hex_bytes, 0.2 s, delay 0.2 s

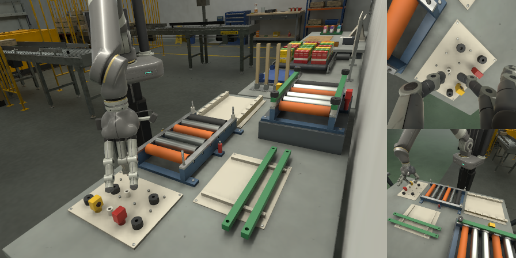R -222 415 617, 0 100 -6, 8 -6 -100, 26, tips 0 -26 176, 30 119 162, 0 23 178, -30 123 159. Base. Camera 538, -4 45 89, 100 8 0

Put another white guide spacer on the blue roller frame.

6D3907966819803811D53800800800800800800800800800800800800800800800
